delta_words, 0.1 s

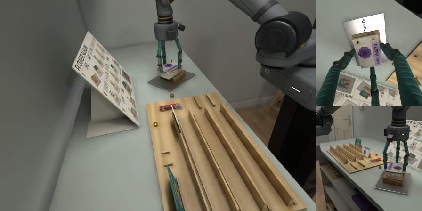R 13 382 857, 0 100 0, 98 0 -21, 87. Camera 461, -5 58 82, 100 9 0

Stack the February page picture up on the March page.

R right 0 open 11
